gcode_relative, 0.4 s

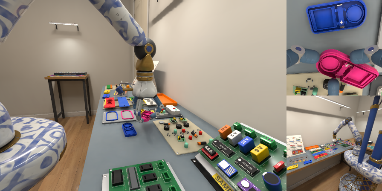R 495 102 51, 1 0 -100, 56 83 1, 47, tips 0 -31 135, 28 16 134, -28 15 133. Base. Camera 378 -347 265, 23 94 -26, 97 -24 2

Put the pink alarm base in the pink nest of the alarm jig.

G91 G1 X-12.9 Y36.3 Z4.4 A0.1 B0.5 C-37.0 S32.6
